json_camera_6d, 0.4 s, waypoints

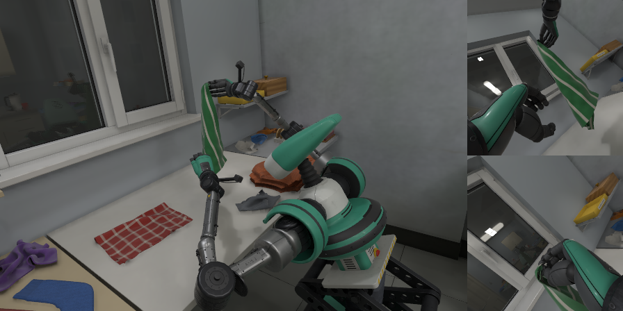R -114 -304 1255, -98 7 20, 15 -45 88, 0, tips 15 49 121, 23 58 126, 4 50 124, -13 49 121, -28 51 109. L -120 49 1165, -22 20 95, 22 96 -16, 38, tips 15 -21 124, 21 -73 125, 4 -74 125, -13 -74 121, -28 -76 109. Base. Camera 1442, -9 -93 -35
{"right": {"position": [-0.114, -0.304, 1.255], "rotation": [-0.152, -0.889, -0.432, 0.151, -0.452, 0.879], "gripper": 0.000, "thumb": [0.015, 0.049, 0.121], "index": [0.023, 0.058, 0.126], "middle": [0.004, 0.050, 0.124], "ring": [-0.013, 0.049, 0.121], "little": [-0.028, 0.051, 0.109]}, "left": {"position": [-0.120, 0.049, 1.165], "rotation": [0.950, -0.178, 0.257, 0.222, 0.963, -0.156], "gripper": 0.038, "thumb": [0.015, -0.021, 0.124], "index": [0.021, -0.073, 0.125], "middle": [0.004, -0.074, 0.125], "ring": [-0.013, -0.074, 0.121], "little": [-0.028, -0.076, 0.109]}, "base": [0.000, 0.000, 0.000]}

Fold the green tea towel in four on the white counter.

{"right": {"position": [-0.112, -0.305, 1.256], "rotation": [0.002, -0.970, -0.244, 0.208, -0.239, 0.949], "gripper": 0.000, "thumb": [0.018, 0.068, 0.111], "index": [0.020, 0.039, 0.118], "middle": [0.004, 0.046, 0.122], "ring": [-0.013, 0.049, 0.121], "little": [-0.028, 0.051, 0.109]}, "left": {"position": [-0.120, 0.050, 1.165], "rotation": [0.950, -0.178, 0.257, 0.222, 0.962, -0.156], "gripper": 0.038, "thumb": [0.015, -0.021, 0.124], "index": [0.021, -0.072, 0.125], "middle": [0.004, -0.073, 0.125], "ring": [-0.013, -0.075, 0.121], "little": [-0.028, -0.076, 0.109]}, "base": [0.000, 0.000, 0.000]}
